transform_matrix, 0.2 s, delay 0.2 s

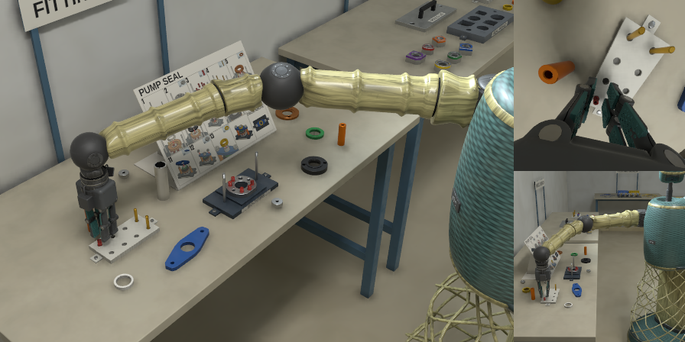R 1023 -74 50, 0 0 -100, -87 49 0, 21. Base. Camera 632 1157 1112, 1 -81 -58, -100 -1 0
matrix: -0.495 -0.869 -0.001 1.023 -0.869 0.495 -0.003 -0.074 0.003 -0.001 -1.000 0.050; gripper: 0.021
base: 0.000 0.000 0.000

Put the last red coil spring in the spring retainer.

matrix: -0.494 -0.869 0.001 1.023 -0.869 0.494 -0.003 -0.074 0.002 -0.002 -1.000 0.036
